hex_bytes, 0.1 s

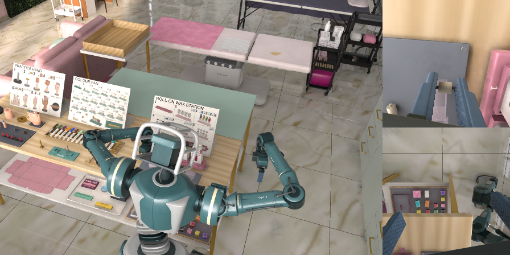R 379 1225 1174, 2 100 0, -9 0 -100, 110. L -204 1420 1443, 0 100 0, 46 0 89, 23. Base. Camera 1466, 2 63 77, 100 -4 0

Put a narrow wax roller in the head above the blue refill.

8008008008008008000008018007D3800800800D05800800800
